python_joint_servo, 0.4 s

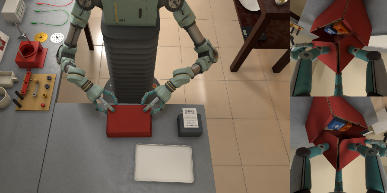R joints 22 27 -19 116 83 -82 -35, 520 -90 149, 48 71 -53, -29 69 66, 56, tips 0 -37 146, 30 18 146, -31 18 146. L joints 30 40 -37 117 77 -62 -30, 519 91 149, 48 -70 -52, 28 69 -66, 56, tips 0 37 146, 31 -18 146, -30 -18 146. Torso joints 487. Base. Camera 1035 40 1236, -47 3 -88, 1 100 4
right.servo_j([0.386, 0.474, -0.324, 2.027, 1.447, -1.428, -0.618])
right.gripper.move(0.056)
right.move_thumb(0.000, -0.037, 0.146)
right.move_index(0.030, 0.018, 0.146)
right.move_middle(-0.031, 0.018, 0.146)
left.servo_j([0.524, 0.707, -0.644, 2.041, 1.345, -1.074, -0.530])
left.gripper.move(0.056)
left.move_thumb(0.000, 0.037, 0.146)
left.move_index(0.031, -0.018, 0.146)
left.move_middle(-0.030, -0.018, 0.146)
torso.move(0.487)
base.move(0.000, 0.000, 0.000)

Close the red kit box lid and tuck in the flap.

right.servo_j([0.249, 0.419, -0.298, 2.092, 1.228, -1.358, -0.863])
right.gripper.move(0.035)
right.move_thumb(0.000, -0.032, 0.145)
right.move_index(0.025, 0.014, 0.145)
right.move_middle(-0.024, 0.013, 0.145)
left.servo_j([0.373, 0.673, -0.627, 2.125, 1.019, -1.028, -0.618])
left.gripper.move(0.032)
left.move_thumb(0.000, 0.029, 0.145)
left.move_index(0.025, -0.014, 0.144)
left.move_middle(-0.021, -0.012, 0.144)
